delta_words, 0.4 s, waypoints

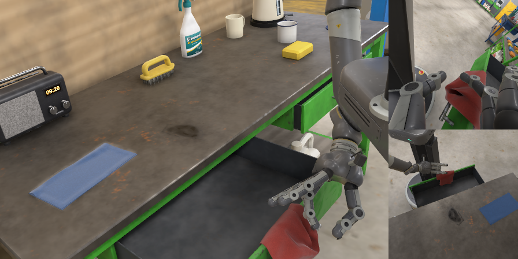R 233 672 678, -39 53 -75, -90 -40 18, 31, tips 0 -28 176, 30 119 162, 0 26 178, -30 125 157. Camera 1491, -5 50 86, 100 10 0

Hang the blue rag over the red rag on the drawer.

R left 13 up 71 away 28 tipnear 4 cw 6 tipright 7 open 22t500489500i500502498m500511500r500500500
